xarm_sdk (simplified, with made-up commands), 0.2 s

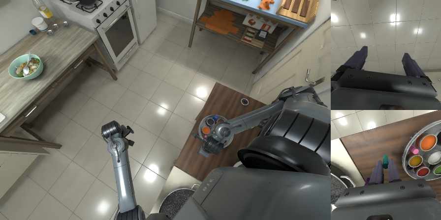R 89 -240 122, 0 0 -100, 20 -98 0, 17. L 462 34 149, 0 0 -100, 0 100 0, 94. Base. Camera 199 -40 940, 25 -26 -93, -72 -69 0
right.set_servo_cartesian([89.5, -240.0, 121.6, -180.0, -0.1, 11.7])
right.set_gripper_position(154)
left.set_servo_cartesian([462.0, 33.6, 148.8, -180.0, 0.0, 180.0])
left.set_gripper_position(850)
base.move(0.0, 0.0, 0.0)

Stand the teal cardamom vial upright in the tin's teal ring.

right.set_servo_cartesian([82.2, -290.1, 130.6, -180.0, 0.0, 11.6])
right.set_gripper_position(115)
left.set_servo_cartesian([462.2, 33.0, 148.9, -180.0, 0.0, 180.0])
base.move(0.1, -0.1, 0.0)
